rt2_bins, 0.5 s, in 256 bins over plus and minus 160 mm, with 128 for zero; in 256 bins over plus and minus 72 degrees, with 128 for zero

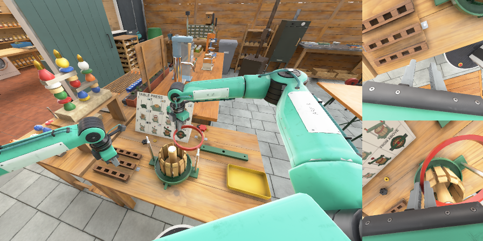R 580 -110 234, 0 0 -100, -85 -53 0, 7. L 485 206 187, 1 -1 -100, -87 -50 0, 27. Base. Camera 137 -19 694, 72 -18 -67, -23 -97 0

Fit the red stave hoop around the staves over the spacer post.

0 105 191 100 128 128 124 254 128 128 128 128 128 128 192 128 128 128
